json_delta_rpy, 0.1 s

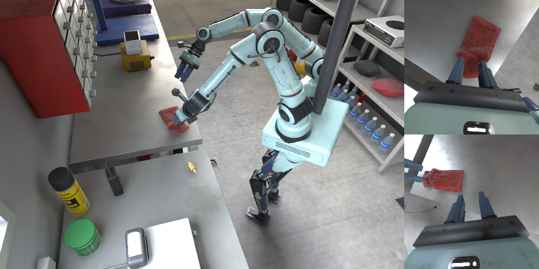R 515 191 118, 21 64 -74, 95 -31 0, 34. L 385 381 60, 55 -16 -82, -30 -95 -1, 35. Camera -149 1052 844, 37 -59 -72, -85 -53 0

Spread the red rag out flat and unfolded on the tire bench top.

{"left": {"position": {"x": -4.0, "y": -1.8, "z": 2.3}, "rotation": {"roll": 0.1, "pitch": -0.3, "yaw": 3.8}, "grip": 0.29}}
